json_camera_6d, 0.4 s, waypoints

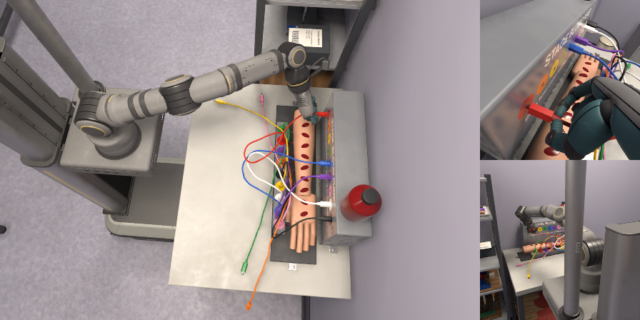R 231 -138 1040, 48 20 85, -8 98 -18, 0, tips 14 32 90, 17 47 92, 6 38 53. Base. Camera 1901, -1 -35 -94
{"arm": {"position": [0.231, -0.138, 1.040], "rotation": [0.872, -0.022, -0.489, -0.077, 0.980, -0.182], "gripper": 0.000, "thumb": [0.014, 0.032, 0.090], "index": [0.017, 0.047, 0.092], "middle": [0.006, 0.038, 0.053]}, "base": [0.000, 0.000, 0.000]}

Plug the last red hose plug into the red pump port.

{"arm": {"position": [0.237, -0.140, 1.040], "rotation": [0.871, -0.026, -0.490, -0.073, 0.981, -0.181], "gripper": 0.000, "thumb": [0.018, 0.053, 0.075], "index": [0.020, 0.027, 0.076], "middle": [0.006, 0.038, 0.054]}, "base": [0.000, 0.000, 0.000]}
